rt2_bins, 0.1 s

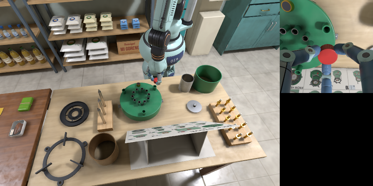R 231 -258 170, 4 1 -100, 76 65 3, 27, tips 0 -20 146, 20 11 147, -19 11 146. Base. Camera 654 -610 766, -52 30 -80, 52 86 -1

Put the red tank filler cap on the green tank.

0 114 117 125 128 128 142 234 128 128 128 128 128 128 128 128 128 128 128 128
